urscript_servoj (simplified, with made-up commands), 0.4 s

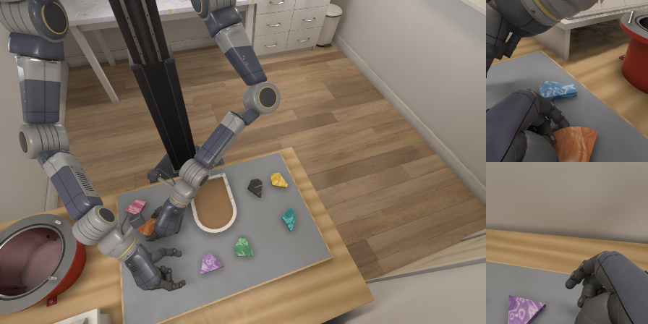R joints 29 41 -62 60 58 -35 25, 638 -64 78, 4 64 -77, 100 -6 0, 38, tips 15 10 125, 15 84 125, 6 43 74, -10 40 66, -22 39 60. L joints 17 46 -94 65 56 -19 45, 482 -130 26, -22 -59 -78, -94 35 0, 34, tips 16 -12 124, 15 -79 125, 6 -44 75, -10 -40 67, -22 -39 60. Torso joints 676. Base. Camera 770 44 763, -49 21 -85, 33 94 4
right: servoj([0.5128, 0.7132, -1.0745, 1.0519, 1.0112, -0.6065, 0.4433])
right: rq_move(154)
right: set_thumb([0.015, 0.010, 0.125])
right: set_index([0.015, 0.084, 0.125])
right: set_middle([0.006, 0.043, 0.074])
right: set_ring([-0.010, 0.040, 0.066])
right: set_little([-0.022, 0.039, 0.060])
left: servoj([0.2958, 0.8005, -1.6440, 1.1411, 0.9761, -0.3290, 0.7890])
left: rq_move(165)
left: set_thumb([0.016, -0.012, 0.124])
left: set_index([0.015, -0.079, 0.125])
left: set_middle([0.006, -0.044, 0.075])
left: set_ring([-0.010, -0.040, 0.067])
left: set_little([-0.022, -0.039, 0.060])
set_torso([0.676])
set_base([0.000, 0.000, 0.0000])

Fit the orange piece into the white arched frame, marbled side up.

right: rq_move(153)
right: set_middle([0.006, 0.044, 0.074])
right: set_ring([-0.010, 0.040, 0.065])
right: set_little([-0.021, 0.039, 0.060])
left: servoj([0.2983, 0.8004, -1.6348, 1.1537, 0.9604, -0.3422, 0.7994])
left: rq_move(209)
left: set_thumb([0.015, -0.022, 0.123])
left: set_index([0.016, -0.071, 0.124])
left: set_middle([0.006, -0.044, 0.070])
left: set_ring([-0.010, -0.040, 0.062])
left: set_little([-0.020, -0.039, 0.055])
set_base([0.000, 0.000, -0.0001])
